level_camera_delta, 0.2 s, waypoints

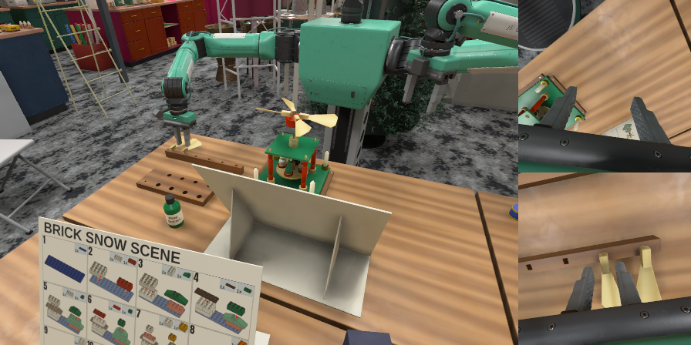R -305 534 973, -3 100 -6, -92 0 40, 28. L 411 294 723, 0 100 0, 36 0 -93, 70. Base. Camera 606, -2 57 82, 100 3 0

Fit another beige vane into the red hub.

R499525500500500501500 L500500500500499500500 B500500500
